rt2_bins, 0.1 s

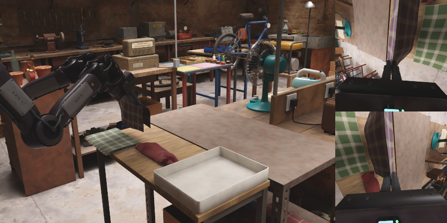R 631 -83 180, 60 0 -80, 80 0 60, 3. L 633 71 181, 61 0 -80, -80 0 -61, 3. Base. Camera 22 -1152 526, 55 78 -30, 81 -59 -3

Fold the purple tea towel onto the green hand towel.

0 128 128 128 128 128 128 243 128 128 128 128 128 128 251 128 128 128
